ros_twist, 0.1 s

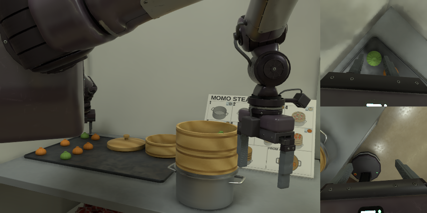R 472 -176 183, 0 0 -100, 0 -100 0, 110. L 258 883 43, 4 36 -93, 99 -13 0, 49. Base. Camera 61 -628 400, 37 92 -15, 93 -38 1

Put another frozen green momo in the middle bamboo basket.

right_twist: {linear: {x: 0.000, y: 0.000, z: 0.000}, angular: {x: 0.00, y: 0.00, z: 0.00}}
right_gripper: {position: 0.110}
left_twist: {linear: {x: 0.007, y: 0.001, z: -0.070}, angular: {x: 0.00, y: 0.00, z: 0.00}}
left_gripper: {position: 0.049}
cmd_vel: {linear: {x: 0.000, y: 0.000}, angular: {z: 0.00}}
